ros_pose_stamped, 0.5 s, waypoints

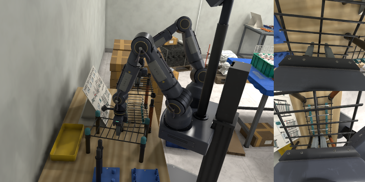R 412 -12 260, -1 0 -100, -86 -52 0, 6. L 345 297 108, 0 -1 -100, 35 -94 1, 36. Base. Camera -199 1197 910, 40 -80 -45, -87 -48 8
right_pose: {position: {x: 0.4120, y: -0.0125, z: 0.2595}, orientation: {x: 0.871, y: -0.491, z: -0.003, w: 0.000}}
right_gripper: {position: 0.0058}
left_pose: {position: {x: 0.3454, y: 0.2968, z: 0.1084}, orientation: {x: 0.984, y: 0.177, z: -0.001, w: 0.005}}
left_gripper: {position: 0.0358}
base: {forward: 0.0000, left: 0.0000, turn_left: 0.000}

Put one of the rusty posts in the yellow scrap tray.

right_pose: {position: {x: 0.4264, y: -0.0722, z: 0.2721}, orientation: {x: 0.908, y: -0.420, z: 0.002, w: 0.000}}
right_gripper: {position: 0.0000}
left_pose: {position: {x: 0.3466, y: 0.2689, z: 0.1615}, orientation: {x: 0.988, y: 0.156, z: 0.018, w: 0.001}}
left_gripper: {position: 0.0438}
